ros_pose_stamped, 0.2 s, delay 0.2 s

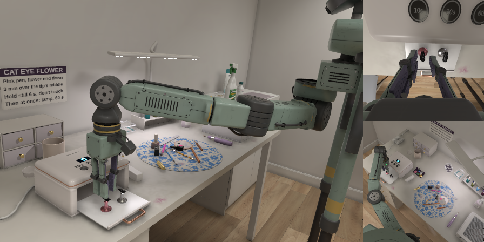R 658 535 77, 0 0 -100, -14 -99 0, 25. Base. Camera 233 1060 458, 39 -88 -28, -90 -43 9
pose: {position: {x: 0.6577, y: 0.5346, z: 0.0767}, orientation: {x: 0.998, y: -0.071, z: -0.002, w: 0.001}}
gripper: {position: 0.0255}
base: {forward: 0.0000, left: 0.0000, turn_left: 0.000}

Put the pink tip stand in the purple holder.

pose: {position: {x: 0.6567, y: 0.5366, z: 0.0683}, orientation: {x: 0.998, y: -0.063, z: -0.001, w: 0.000}}
base: {forward: 0.0000, left: 0.0002, turn_left: 0.000}
